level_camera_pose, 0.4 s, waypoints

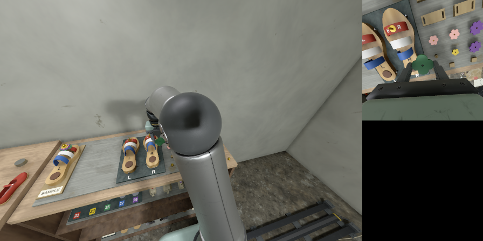R -117 485 462, 1 100 0, 100 -1 7, 55. Base. Camera 624, 0 60 80, 100 0 0
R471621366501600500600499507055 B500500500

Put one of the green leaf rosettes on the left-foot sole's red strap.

R431621377500600501598500521039
